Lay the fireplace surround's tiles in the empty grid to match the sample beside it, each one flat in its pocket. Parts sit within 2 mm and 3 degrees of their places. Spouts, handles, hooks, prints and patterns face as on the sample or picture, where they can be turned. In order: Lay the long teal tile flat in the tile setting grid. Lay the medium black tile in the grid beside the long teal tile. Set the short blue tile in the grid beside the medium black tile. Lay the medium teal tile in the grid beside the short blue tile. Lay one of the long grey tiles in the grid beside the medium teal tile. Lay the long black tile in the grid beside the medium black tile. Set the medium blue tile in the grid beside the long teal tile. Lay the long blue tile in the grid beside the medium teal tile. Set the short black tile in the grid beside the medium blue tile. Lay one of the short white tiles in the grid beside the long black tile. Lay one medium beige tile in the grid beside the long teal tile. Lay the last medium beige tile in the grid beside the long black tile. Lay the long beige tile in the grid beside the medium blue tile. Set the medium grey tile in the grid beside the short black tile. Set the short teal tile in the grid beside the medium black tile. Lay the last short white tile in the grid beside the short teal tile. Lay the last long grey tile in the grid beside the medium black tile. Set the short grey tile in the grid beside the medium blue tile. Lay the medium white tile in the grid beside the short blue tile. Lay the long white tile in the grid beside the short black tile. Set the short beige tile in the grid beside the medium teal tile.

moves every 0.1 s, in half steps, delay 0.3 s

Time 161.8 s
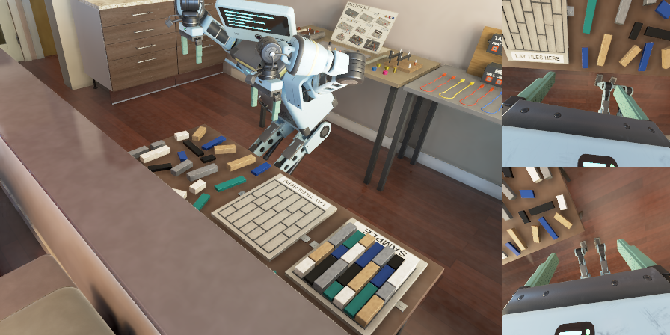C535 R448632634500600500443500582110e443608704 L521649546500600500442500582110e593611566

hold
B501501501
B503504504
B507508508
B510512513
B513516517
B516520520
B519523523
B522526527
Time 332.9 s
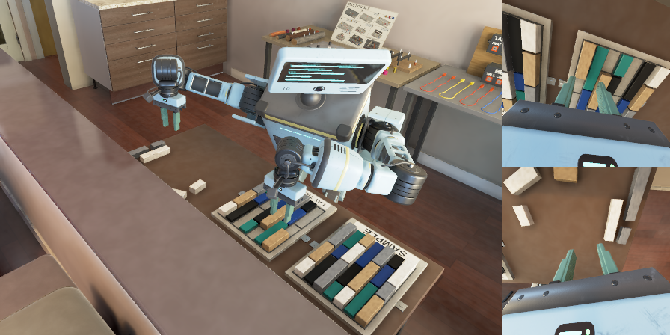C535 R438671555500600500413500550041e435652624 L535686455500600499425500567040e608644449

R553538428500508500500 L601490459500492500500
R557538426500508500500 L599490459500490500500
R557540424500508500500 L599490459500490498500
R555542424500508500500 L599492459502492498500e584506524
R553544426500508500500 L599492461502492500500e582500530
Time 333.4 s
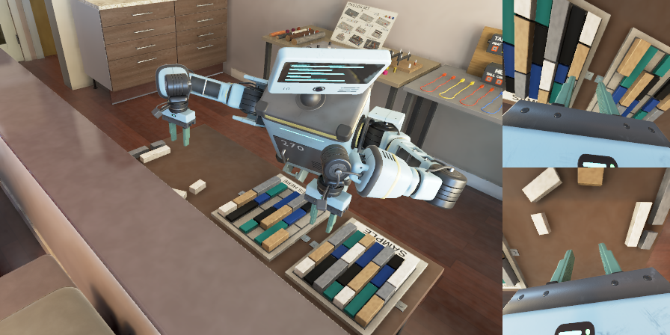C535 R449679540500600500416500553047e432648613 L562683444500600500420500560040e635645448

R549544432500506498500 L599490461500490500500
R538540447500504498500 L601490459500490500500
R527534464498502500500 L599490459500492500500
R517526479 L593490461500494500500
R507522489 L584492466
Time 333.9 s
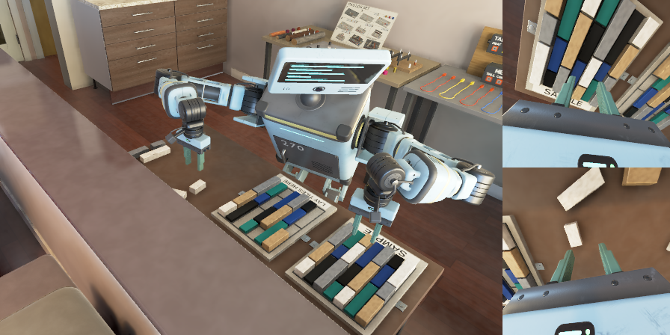C535 R464692520500600501419499559047e430644587 L592680431500600500414499552040e662648457

R502514496 L560496476
R500510500 L539496485
L520498493
hold
hold
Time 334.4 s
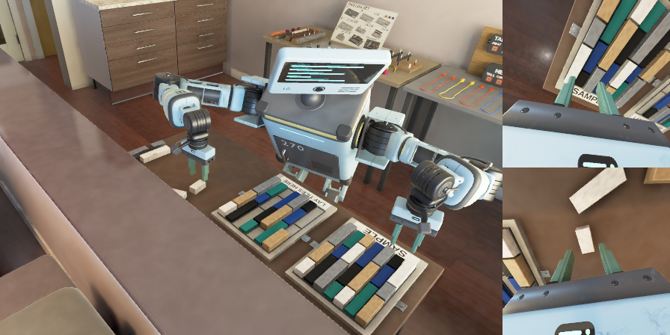C535 R466697516500600500420500559047e430645584 L610678424499600501413499550040e671650463

hold
L500500500
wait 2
R496512496
R493524492
R495532490
R495534492502500500500
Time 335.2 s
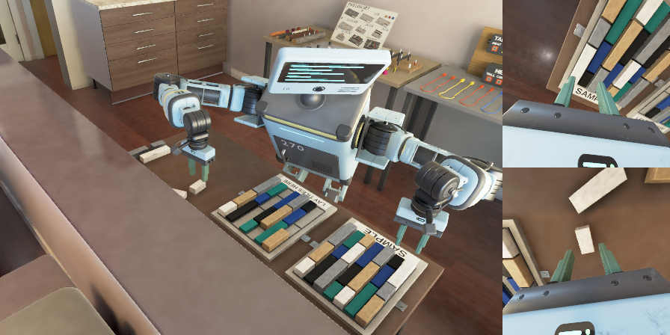C535 R466697516500600500420500559047e430646584 L612678423500600501413499550040e672650464

R498526496
R500516498
hold
R500502500
R500500500500500500474
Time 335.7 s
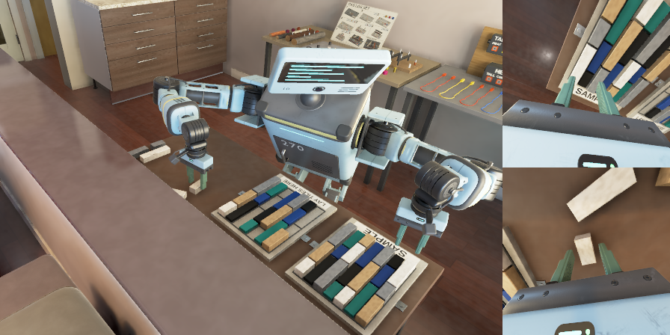C535 R465705515500600501420499560047e430649582 L612678423500600501413499550040e672650464

hold
hold
hold
hold
R500500500500500500492
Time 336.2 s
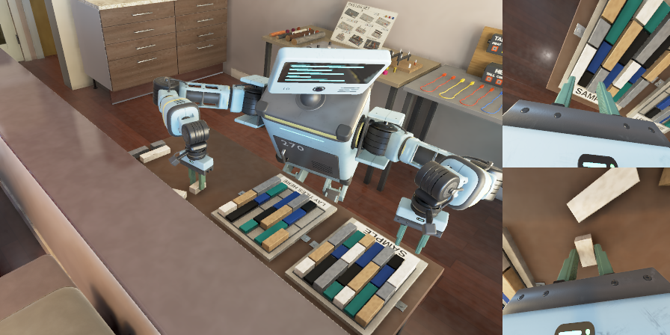C535 R465705514500600501420499559028e430649582 L612678423500600501413499550040e672650464

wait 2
R500484500
R502464498
R509440489498502500500
R521428478
R539438457500504500500e518460443
R558460438502506500500e526462418
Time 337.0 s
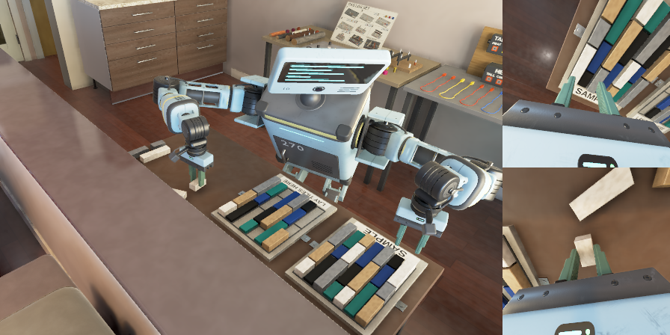C535 R465700514500600501420499560027e430648582 L612678423500600501413500550040e672650464

R567480427500506500500e533476405
R569494423500506500500e536484409
R569500423500508500500e544486409
R571500423498508500500e550492410
R571500423498508500500e554494416
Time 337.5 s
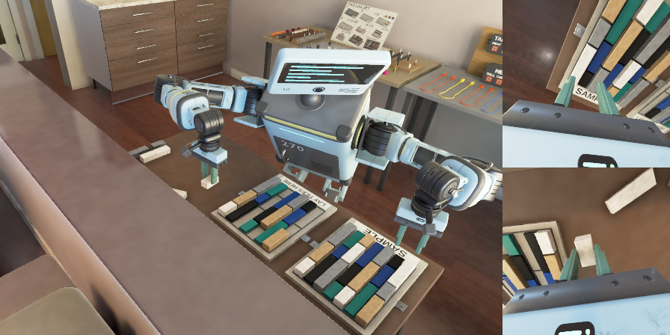C535 R478688499500600501422499563027e435639565 L612678423500600501413500550040e672651464

R569500425498506500500e559494422
R569500425500506500500e565494425
R569502425500506498500e569498429
R567504425498506498500
R563508431498506500500
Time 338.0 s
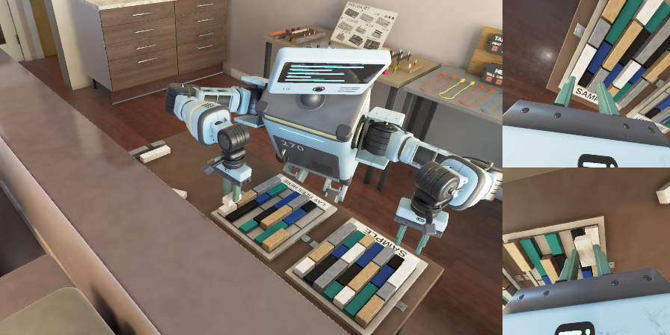C535 R497688479499600501427499568027e450637541 L612678423500600501413500550040e672650464

R550512446
R535518461
R517520479
R504520494
R498516500
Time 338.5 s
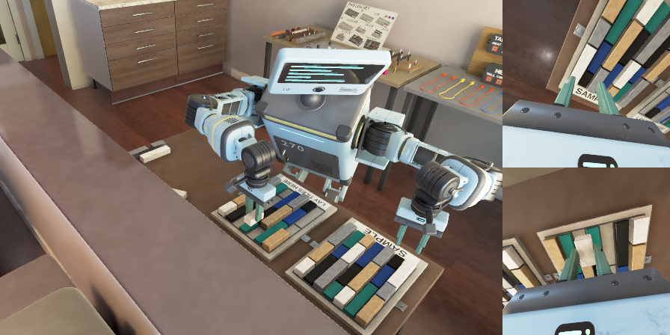C535 R514691460500600501430499572027e470639523 L612678423500600500413500550040e672651464

R500510502
R500504500
hold
hold
hold
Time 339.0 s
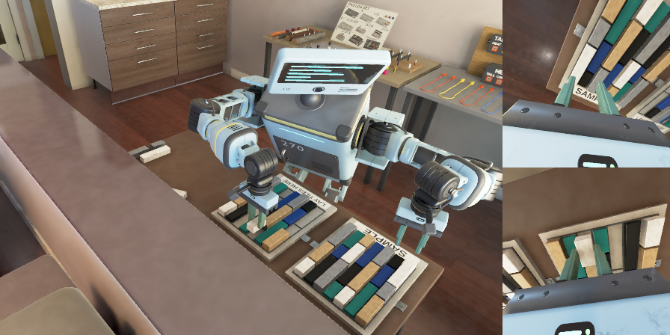C535 R515695459500600501430499572027e471641522 L612678423500600501413499550040e672651464

hold
R502510502500502500500
R502520504
R502524504
R500520502
R500518500
R500516500
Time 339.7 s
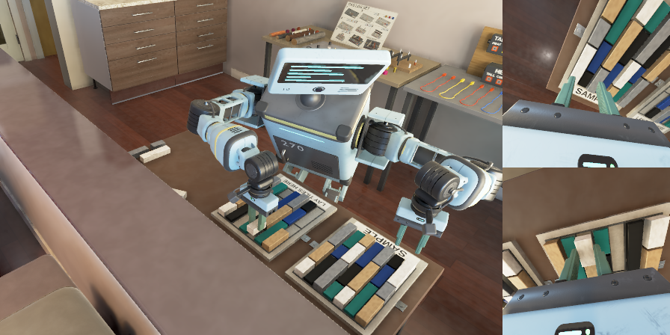C535 R515698460500600501431499572027e470642522 L612678423500600501413499550040e672651464

R500512500
R500510500
hold
hold
R500504500
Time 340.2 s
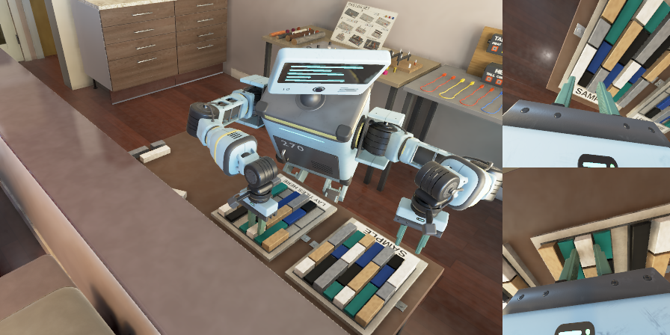C535 R515702460500600501431500572027e470644521 L612678423500600500413499550040e672651464

R498502498
R498504498
R498504498
R498506498
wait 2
R498504498500500500513
R498502498
R500500500
hold
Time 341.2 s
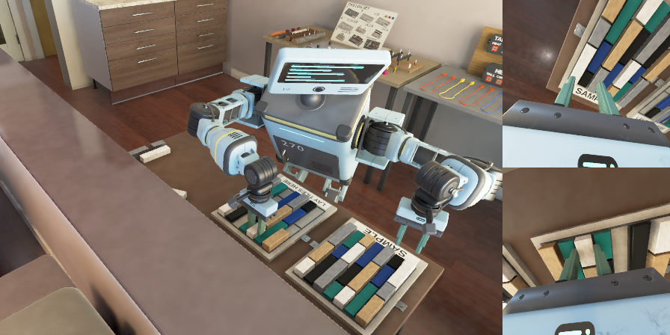C535 R515702460500600501431499572027e470645521 L612678423500600500413499550040e672651464

hold
R500498500
hold
hold
R500482500
R496464502
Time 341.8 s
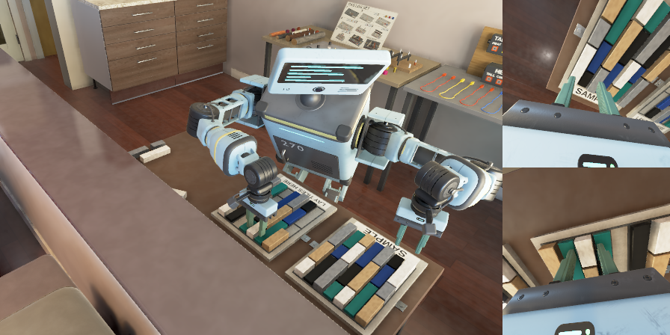C535 R515702459500600501431499572040e470645521 L612678423500600501413499550040e672651464

R477454520
R455456541e453470540
R434470557e434474555 Le498492502
R425486568
R421496572
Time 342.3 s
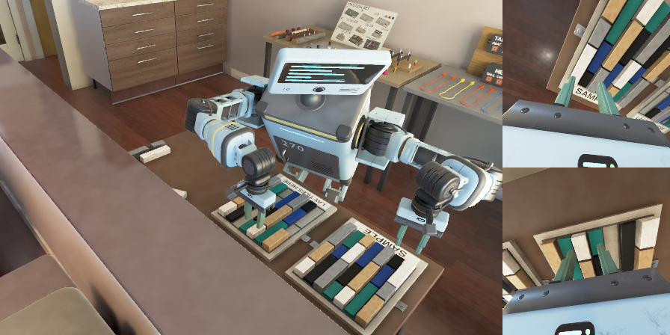C535 R511694462500600501431499572040e468641523 L612678423500600501413499550040e672651464

R421500572
R421500570
R419500572e442502584
R419500572e448500588
R421500572
